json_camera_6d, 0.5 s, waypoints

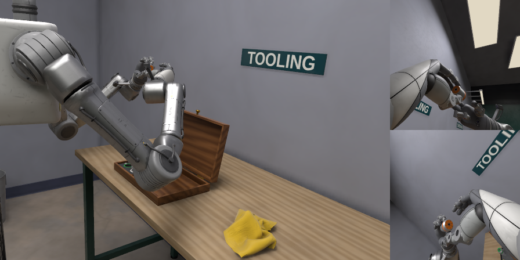R -166 -246 1272, -57 -33 75, 82 -32 48, 57, tips 13 14 134, 25 87 136, 7 88 136, -10 44 71. L -202 -265 1321, 43 13 -89, -35 94 -3, 19, tips 15 -32 134, 26 -67 135, 7 -66 135, -11 -47 60. Base. Camera 534, 7 -96 -26
{"right": {"position": [-0.166, -0.246, 1.272], "rotation": [-0.079, -0.888, -0.454, 0.820, -0.317, 0.477], "gripper": 0.057, "thumb": [0.013, 0.014, 0.134], "index": [0.025, 0.087, 0.136], "middle": [0.007, 0.088, 0.136], "ring": [-0.010, 0.044, 0.071]}, "left": {"position": [-0.202, -0.265, 1.321], "rotation": [-0.833, -0.322, -0.450, -0.347, 0.937, -0.027], "gripper": 0.019, "thumb": [0.015, -0.032, 0.134], "index": [0.026, -0.067, 0.135], "middle": [0.007, -0.066, 0.135], "ring": [-0.011, -0.047, 0.060]}, "base": [0.000, 0.000, 0.000]}

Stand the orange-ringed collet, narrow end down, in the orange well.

{"right": {"position": [-0.183, -0.255, 1.292], "rotation": [-0.092, -0.890, -0.447, 0.834, -0.314, 0.454], "gripper": 0.023, "thumb": [0.015, 0.032, 0.135], "index": [0.025, 0.070, 0.136], "middle": [0.006, 0.071, 0.136], "ring": [-0.010, 0.044, 0.071]}, "left": {"position": [-0.202, -0.265, 1.321], "rotation": [-0.833, -0.322, -0.449, -0.347, 0.937, -0.028], "gripper": 0.004, "thumb": [0.016, -0.056, 0.126], "index": [0.024, -0.055, 0.131], "middle": [0.006, -0.056, 0.131], "ring": [-0.011, -0.046, 0.060]}, "base": [0.000, 0.000, 0.000]}
